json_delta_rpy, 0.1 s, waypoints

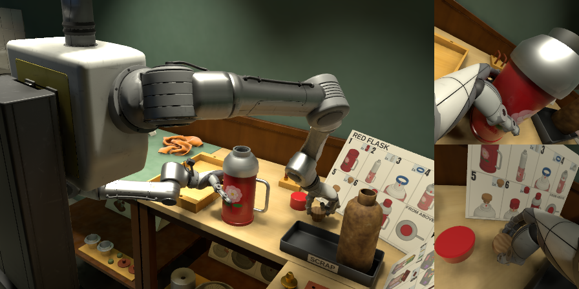R 729 -296 42, 17 17 -97, 70 -71 0, 48, tips 13 17 135, 26 81 136, 7 81 136, -11 43 71. L 549 -73 101, 19 -92 -34, -98 -20 0, 104, tips 9 11 132, 25 -111 134, 7 -111 136, -10 -109 132. Base. Camera -387 -760 752, 71 59 -38, 65 -76 3

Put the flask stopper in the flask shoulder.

{"right": {"position": {"x": 0.2, "y": 0.1, "z": -0.4}, "rotation": {"roll": -0.1, "pitch": 0.1, "yaw": -0.8}, "grip": 0.33, "thumb": {"thumb_x": 0.2, "thumb_y": 9.0, "thumb_z": -2.4}, "index": {"index_x": -1.2, "index_y": -2.3, "index_z": -1.3}, "middle": {"middle_x": -0.1, "middle_y": -2.4, "middle_z": -2.4}, "ring": {"ring_x": 0.0, "ring_y": 0.2, "ring_z": 0.0}}, "left": {"position": {"x": 0.1, "y": 0.6, "z": 0.2}, "rotation": {"roll": -0.3, "pitch": -0.3, "yaw": 0.5}, "grip": 0.88, "thumb": {"thumb_x": 0.0, "thumb_y": -41.0, "thumb_z": 1.0}, "index": {"index_x": -2.3, "index_y": 37.5, "index_z": 2.8}, "middle": {"middle_x": -1.5, "middle_y": 21.1, "middle_z": -0.1}, "ring": {"ring_x": 0.0, "ring_y": 8.1, "ring_z": 1.3}}, "base": {"forward": 0.0, "left": 0.1, "turn_left": 0.0}}
